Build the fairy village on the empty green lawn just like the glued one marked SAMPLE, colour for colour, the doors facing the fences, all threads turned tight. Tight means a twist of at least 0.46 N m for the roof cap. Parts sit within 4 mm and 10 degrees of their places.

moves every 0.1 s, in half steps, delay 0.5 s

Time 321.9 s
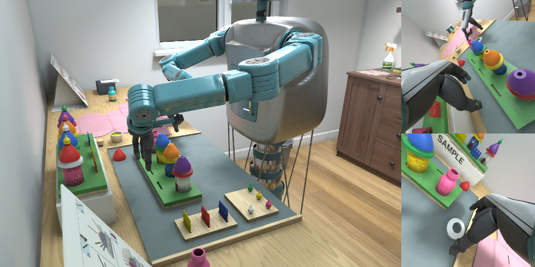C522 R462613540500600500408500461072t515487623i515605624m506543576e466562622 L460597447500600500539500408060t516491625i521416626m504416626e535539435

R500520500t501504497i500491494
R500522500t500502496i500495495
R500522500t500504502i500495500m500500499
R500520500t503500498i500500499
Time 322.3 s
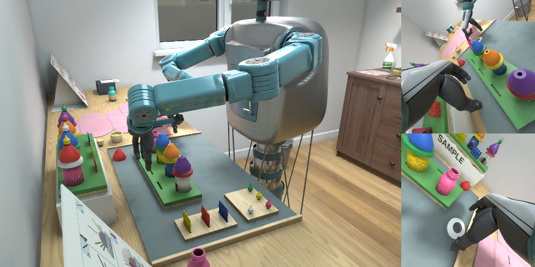C522 R462614540500600500408500461055t515500625i515597626m506543575e466563622 L460597447500600500539500408060t516491625i521416626m504416626e535539435

R500520500t501499498i500501499
R500520500t498499497e500502497
R500518500t498500499
R500516500
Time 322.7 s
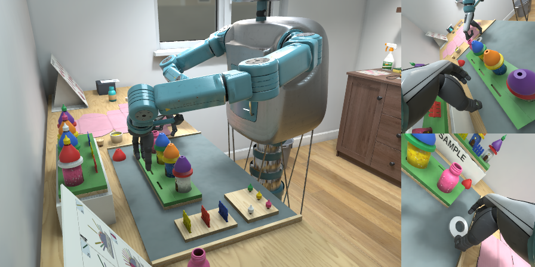C522 R462619540500600500408500461042t515507620i515586620m506544575e467565622 L460597447500600500539500408060t516491625i521416626m504416626e535539435

R502512501
hold
R500504500
hold
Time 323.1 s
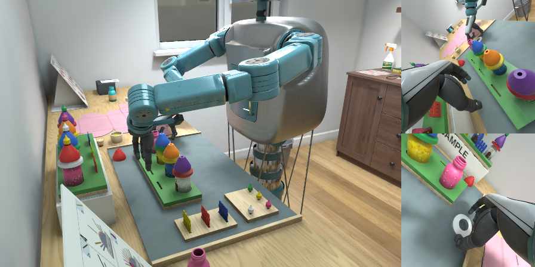C522 R462623540500600500408500461042t515507618i515586620m506544574e468566622 L460597447500600500539500408060t516491625i521416626m504416626e535539435

hold
R500512500t500504493i500495492
R500518500
R499516502502500501500t501505492i500496492
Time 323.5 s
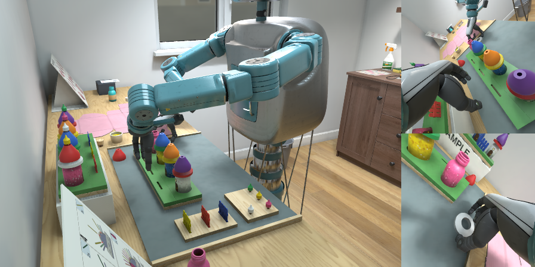C522 R462624540500600500408500461042t515508618i515586620m506544574e468566622 L460597447500600500539500408060t516491625i521416626m504416626e535539435

Rt501504496i500499498
Rt500504500i500497500
Rt500505501i501494500m501500497
R500500500t500507501i501492499
R500500500m500500497
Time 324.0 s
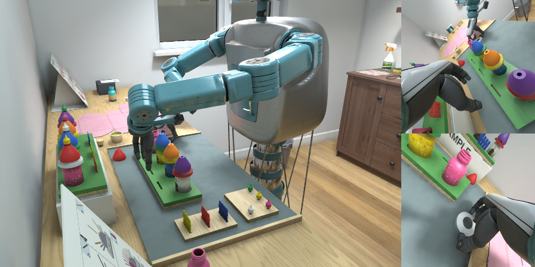C522 R462626540500600500408500461035t515512611i515581611m506544574e468567621 L460597447500600500539500408060t516491625i521416626m504416626e535539435

R500496500t501507499m500500497
R500492500t500505499i500495499m500500497
R499488502t500503499i500497499m500500497
R500480500m500500497
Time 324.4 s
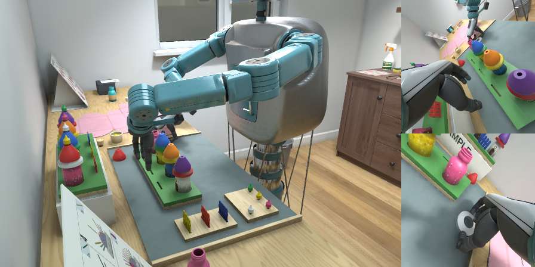C522 R462626540500600500408500461033t515513611i515579611m506544572e468567621 L460597447500600500539500408060t516491625i521416626m504416626e535539435

R498462499
R498444496t500504499i500496499m500501498
R498428487t501505499i501496499e482468487
R496416473t501506499i501495499m500501498e478462471
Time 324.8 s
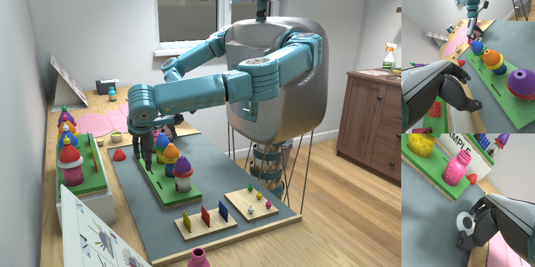C522 R462625541500600500408500461031t515515611i515578611m506544568e468567621 L460597447500600500539500408060t516491625i521416626m504416626e535539435

R496418452e476466448
R493430434t500506499m500500498e480474431
R489446420e485478416
R489456412
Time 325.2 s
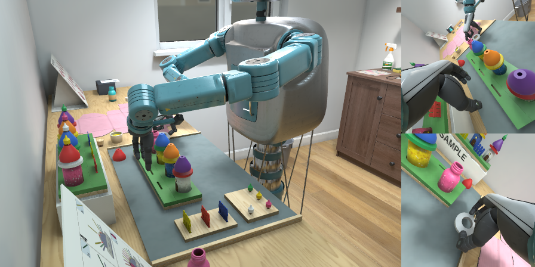C522 R462614540500600500408500461031t515515610i515578611m506544565e466562621 L460597447500600500539500408060t516491625i521416626m504416626e535539435

R490466413498500499500
R491474421
R494500448
R498520475
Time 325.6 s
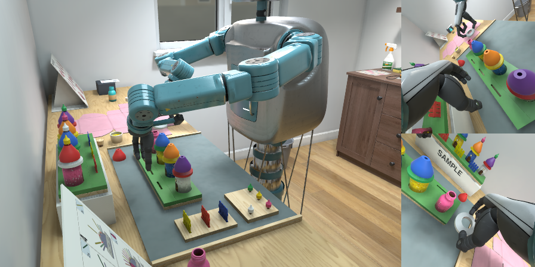C522 R460599527500600500408500461031t515515610i516578611m506545563e462556607 L460597447500600500539500408060t516491625i521416626m504416626e535538435

R499520492
hold
R500502500
hold
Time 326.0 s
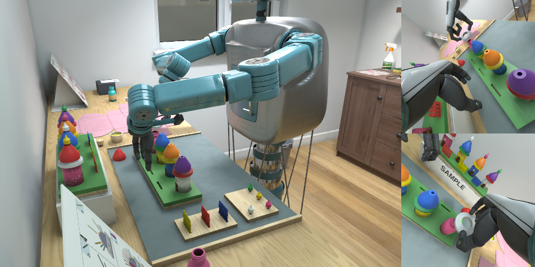C522 R459595511501600500408501461031t515515610i516578611m506545563e462554592 L460597447500600500539500408060t516491625i521416626m504416626e535539435

hold
R500502500496500499500
R499506502488500495500
R497510503484500494500
